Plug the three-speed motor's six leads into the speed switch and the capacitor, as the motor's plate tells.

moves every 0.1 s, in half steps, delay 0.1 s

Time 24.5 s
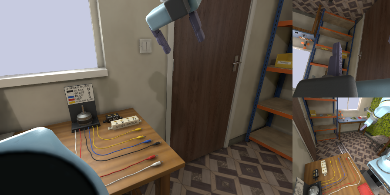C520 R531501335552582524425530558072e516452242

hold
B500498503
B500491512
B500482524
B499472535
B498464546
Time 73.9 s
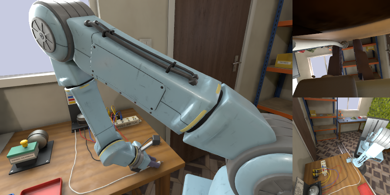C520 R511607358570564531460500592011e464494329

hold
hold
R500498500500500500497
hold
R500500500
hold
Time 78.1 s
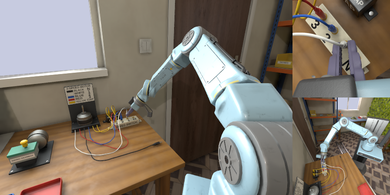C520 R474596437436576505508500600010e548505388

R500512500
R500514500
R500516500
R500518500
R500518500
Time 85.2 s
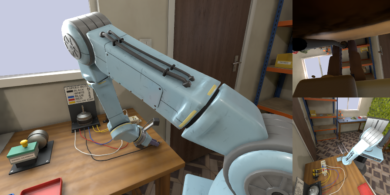C520 R513607387570564533458500591011e470498343

R499482502
R498460503500502504500
R495442511496506521500
R493432519492510538500
R487432532491514551500
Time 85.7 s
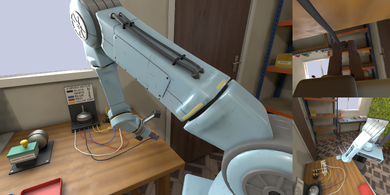C520 R512595390560575528461496592010e483482344

R477436543490514556500
R472448555488514556500e622438528
R468458565488514556500e605464532
R462470573488516559500e598486544
R459480578490516560500e593504555
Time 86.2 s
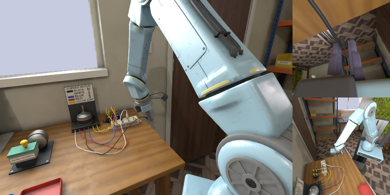C520 R504582405517598514479490597010e514467353

R458490580490514560500e588520563
R457498582489514562500e586536570
R457508582489516562500e592554578
R456516579490516560500
R457522574491514558500
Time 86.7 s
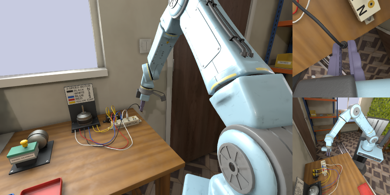C520 R493582427464593506498493600010e538478372

R459528567490514556500
R465534554491512544500
R470538540493508529500
R476536523497504515500
R485534512
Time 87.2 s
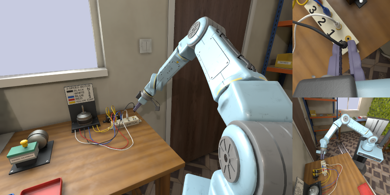C520 R484591440436577505508500600010e552500386

R493520503
R497508501
hold
hold
hold
R498502499
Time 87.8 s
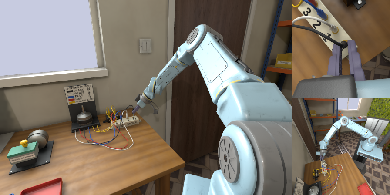C520 R483594440436577505508500600010e552502387

R496504500
R496506500
R500508500
R500510500
R500510500
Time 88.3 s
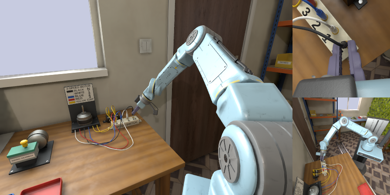C520 R482595440436577505508500600010e551504388

R500510500
R500512500
R500514500
R500516500
R500516500
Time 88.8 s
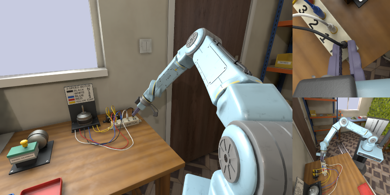C520 R482597440436576506508499600010e552505388

R498518499
R498522499
R498526499
R498524499
R500520500
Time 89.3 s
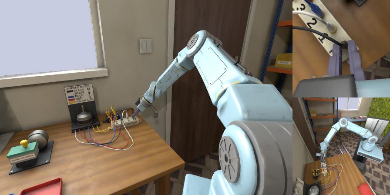C520 R482599440435576506508499600010e552507389

hold
R500516500
R500512500
R500508500
R500502500
R500498500
R500496500
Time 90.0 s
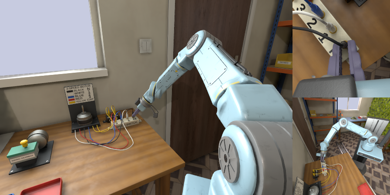C520 R482599440435576506508499600010e552506389

hold
hold
R500500500
hold
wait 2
R500500500500500500510
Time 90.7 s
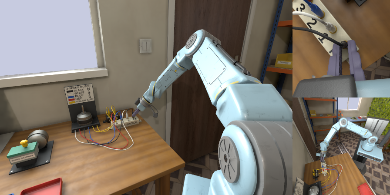C520 R482599440436577505508500600010e552506389

hold
hold
hold
R504496500
R517484496
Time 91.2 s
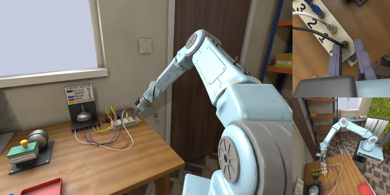C520 R483598440436577505508500600021e552506388

R529470492501500498500
R535456489500500493500
R541444488498500484540
R544430483498500477500
R542424475497500475500
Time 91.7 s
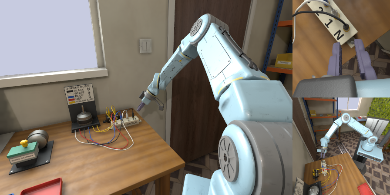C520 R493585437444583505508499600029e552490381

R533426467497500475500
R529432462498500477500
R523440460497498479500
R519452460497498482500
R514464464500500486500
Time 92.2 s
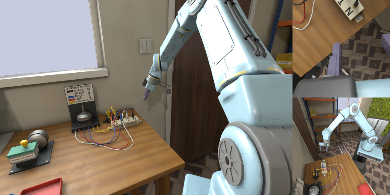C520 R500567427462592504508499600061e545471366

R511474472499500490500
R507486485
hold
hold
hold
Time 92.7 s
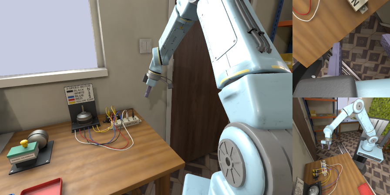C520 R502564424466594503508499600061e543467361

hold
hold
hold
hold
hold
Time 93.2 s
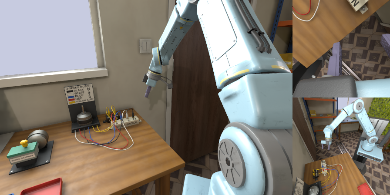C520 R502564424466594503508499600061e543467361

done
